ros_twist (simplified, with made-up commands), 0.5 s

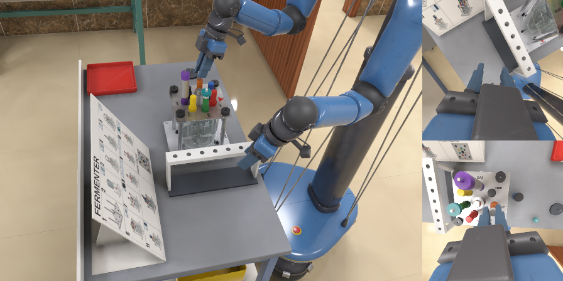R 529 -47 264, 30 7 -95, 20 -98 -1, 15. L 480 298 228, 32 -28 -90, -65 -76 0, 40. Base. Camera 778 896 959, -21 -66 -72, -97 24 7

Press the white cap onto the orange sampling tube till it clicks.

right_twist: {linear: {x: 0.000, y: -0.001, z: -0.013}, angular: {x: 0.00, y: 0.00, z: 0.00}}
right_gripper: {position: 0.000}
left_twist: {linear: {x: 0.000, y: 0.000, z: 0.000}, angular: {x: 0.00, y: 0.00, z: 0.00}}
left_gripper: {position: 0.040}
cmd_vel: {linear: {x: 0.000, y: 0.000}, angular: {z: 0.000}}
